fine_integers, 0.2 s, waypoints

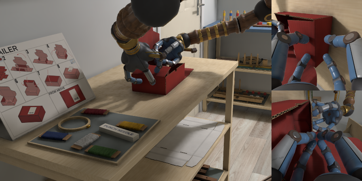R 576 -47 118, -2 100 -8, 70 7 71, 10, tips 0 -15 179, 15 0 179, 0 15 179, -14 0 178. L 558 102 85, 4 -66 -75, -74 49 -47, 59, tips 0 40 179, 40 0 178, 0 -39 178, -40 0 179. Base. Camera -83 1254 485, 49 -81 -33, -86 -51 -5
57624,-4691,11843,-7355,-18486,-16878,1042,0,-1510,17890,1459,-9,17913,2,1492,17858,-1390,12,17791,55812,10211,8456,11222,-24904,9589,5905,0,3965,17908,3986,-15,17846,13,-3900,17830,-3957,-18,17873,0,0,0

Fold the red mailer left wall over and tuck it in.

57488,-4687,11324,-7188,-17943,-17201,1208,0,-1614,17924,1486,-9,17928,1,1533,17886,-1690,-188,17991,55922,9180,8496,11498,-25555,8497,6014,0,3931,17870,4056,1,17886,-10,-4001,17898,-3945,47,17864,-4,2,-4
